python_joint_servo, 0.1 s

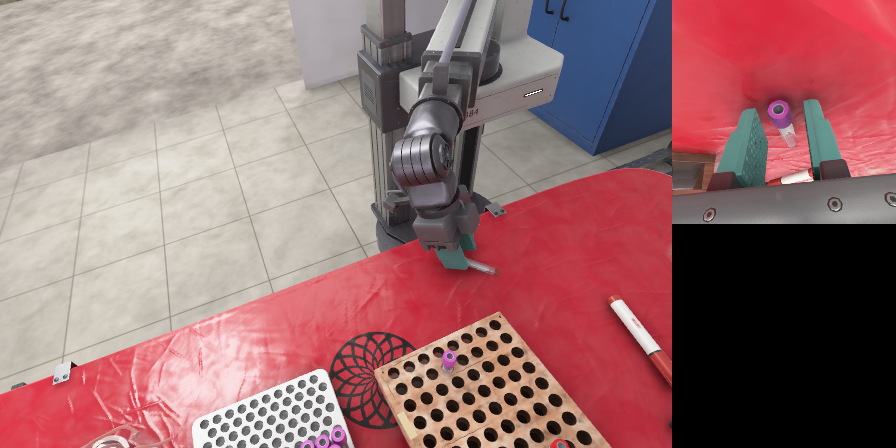R joints 40 38 38 22 -87 -81, 466 -263 23, 28 24 -93, -64 77 0, 32. Torso joints 463. Camera 817 -530 561, -67 14 -72, 34 93 -13
arm.servo_j([0.701, 0.038, 0.038, 0.380, -1.511, -1.411])
arm.gripper.move(0.032)
torso.move(0.463)

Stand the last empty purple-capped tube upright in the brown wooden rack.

torso.move(0.460)
